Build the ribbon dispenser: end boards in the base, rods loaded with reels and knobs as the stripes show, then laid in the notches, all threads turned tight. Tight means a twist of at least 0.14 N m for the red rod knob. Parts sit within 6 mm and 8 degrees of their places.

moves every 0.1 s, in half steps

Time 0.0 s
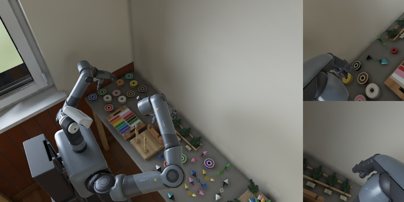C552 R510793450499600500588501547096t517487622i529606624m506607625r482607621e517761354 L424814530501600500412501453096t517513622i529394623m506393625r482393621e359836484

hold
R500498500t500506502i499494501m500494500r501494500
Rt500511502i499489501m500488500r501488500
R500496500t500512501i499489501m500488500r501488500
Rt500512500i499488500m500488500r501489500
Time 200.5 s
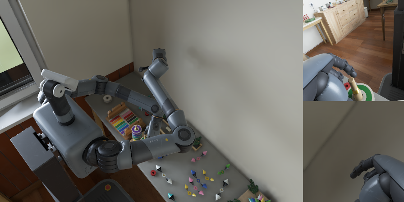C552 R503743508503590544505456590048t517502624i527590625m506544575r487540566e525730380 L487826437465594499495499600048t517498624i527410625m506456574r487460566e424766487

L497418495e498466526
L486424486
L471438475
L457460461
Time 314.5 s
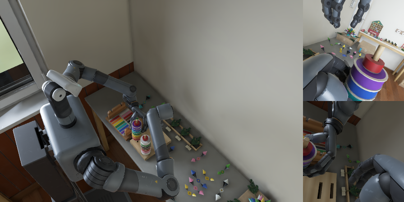C552 R508806452505599488488512598043t516517623i526576625m506577624r485577621e509768346 L474828457476551417404499528051t518488624i526421625m506420625r485428620e388759512

L497454518515498510500e491442519
R500500500500500500500 L496476528522496514500e498444516
L493494535526496516500t505458488
L492502537528496518500
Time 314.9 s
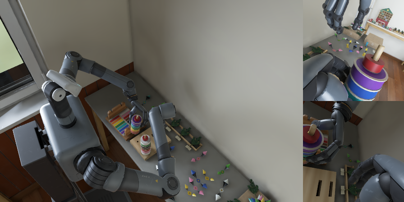C552 R509805452505599488487513598043t516517623i526576625m506577624r485577621e509767346 L473822462473559424404488525051t518488624i526421625m506420625r485428620e387746516

L494506540529496521500
L494506540529496521500
L494506538530494519500
L494506540532494519500
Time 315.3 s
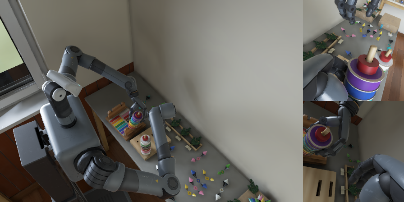C552 R509805452505599488487513598043t516517623i526576625m506577624r485577621e509767346 L472824471466571439407468515051t518487624i527421625m506420625r485430620e389739517

L490508541533494521500t506458488i498526494m500515496r500500501
R498500500 L488510541533496521500
L490510541531496521500t506460488i498528494r500496501
L488512541531496523500
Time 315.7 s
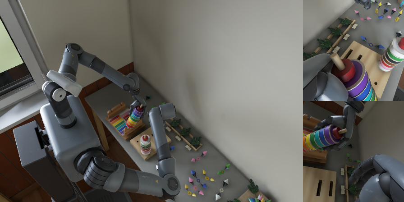C552 R509806452505599488487513598043t516517623i526576625m506577624r485577621e509767346 L471826480457578454412453501049t520486624i527419625m506422625r485430621e391735518

L488510541533496523500i498527494m500512496e522494501
L482510536533498521500i498528494m500511497r500502499e520494501
L475512529533498521500t502459488m500510497r500504499e516498500
L463512519533498521500
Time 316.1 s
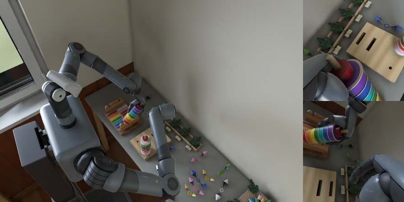C552 R509806452505599488487513598043t516517623i526576625m506577624r485577621e509767346 L468827487448579467419442488049t522487624i527420624m506423624r485429620e394734518

L450514511535498522500t501459487i498527494r500500501
L443514503535498522500i498528494r500497501
L441514499533498521500
L441516499531498521500
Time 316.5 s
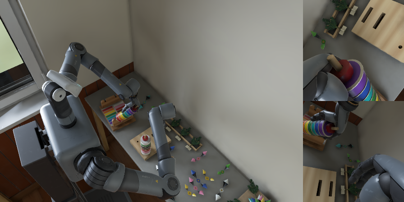C552 R509806452505599488487513598043t516517623i526576625m506577624r485577621e509767346 L457830489436576486430436468049t520487624i527420624m506423624r485429621e394735518

L445520500529498523500
L452530499525498520500t502459488r500501499
L460542500520498515500
L471552502513498510500
